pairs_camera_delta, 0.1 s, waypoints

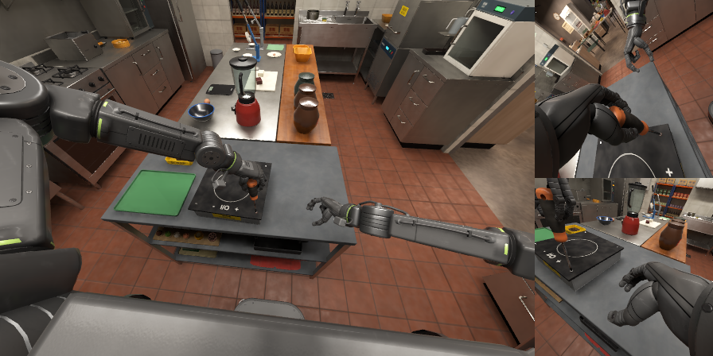R 153 126 601, -52 57 64, -11 -78 61, 44, tips 13 11 105, 20 68 105, 6 68 105, -8 34 55, -18 33 50. L -46 32 574, -2 62 78, -97 19 -17, 25, tips 14 -19 105, 20 -56 105, 4 -57 105, -9 -36 47, -18 -35 43. Base. Head 6 52. Camera 722, 0 -62 -78

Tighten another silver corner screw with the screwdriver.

R: position x=-1 y=+0 z=+0 grip=+1 thumb thumb_x=-1 thumb_y=+0 thumb_z=+0 index index_x=+0 index_y=+0 index_z=+0 ring ring_x=+0 ring_y=+0 ring_z=-1 little little_x=+0 little_y=+0 little_z=+0 | L: position x=+0 y=+0 z=+1 rotation rx=-0.3 ry=+6.9 rz=+7.9 grip=-15 thumb thumb_x=+1 thumb_y=-20 thumb_z=-5 index index_x=-1 index_y=+9 index_z=-3 middle middle_x=+0 middle_y=+10 middle_z=-3 ring ring_x=+0 ring_y=+0 ring_z=+0 little little_x=+1 little_y=+1 little_z=+1 | base forward=+0 left=+0 turn_left=+0.0
